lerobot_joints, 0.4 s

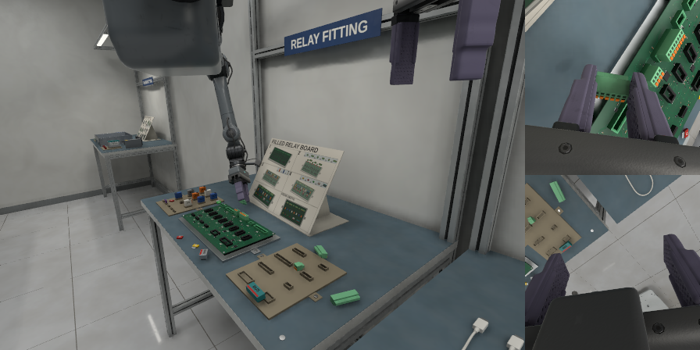R joints -9 131 7 137 -56 24 150, 330 -359 462, 0 0 -100, 0 -100 0, 94. L joints 19 79 -100 97 -1 21 -111, 135 361 55, 8 -63 -77, -47 -71 53, 31. Torso joints 621. Base. Camera 94 -671 443, 11 95 -28, 99 -13 -4
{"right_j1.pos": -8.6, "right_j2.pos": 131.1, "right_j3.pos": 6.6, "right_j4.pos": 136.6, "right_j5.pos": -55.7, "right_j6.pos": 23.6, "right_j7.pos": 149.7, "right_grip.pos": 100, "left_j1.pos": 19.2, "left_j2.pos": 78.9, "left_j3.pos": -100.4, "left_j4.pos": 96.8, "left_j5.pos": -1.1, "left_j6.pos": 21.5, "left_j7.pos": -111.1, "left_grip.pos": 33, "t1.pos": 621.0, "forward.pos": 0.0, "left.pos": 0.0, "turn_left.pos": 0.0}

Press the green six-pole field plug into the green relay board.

{"right_j1.pos": -8.6, "right_j2.pos": 131.1, "right_j3.pos": 6.6, "right_j4.pos": 136.6, "right_j5.pos": -55.7, "right_j6.pos": 23.6, "right_j7.pos": 149.7, "right_grip.pos": 100, "left_j1.pos": 23.0, "left_j2.pos": 81.0, "left_j3.pos": -97.5, "left_j4.pos": 102.3, "left_j5.pos": -20.6, "left_j6.pos": 10.4, "left_j7.pos": -87.3, "left_grip.pos": 0, "t1.pos": 621.0, "forward.pos": 0.1, "left.pos": 0.0, "turn_left.pos": 0.0}
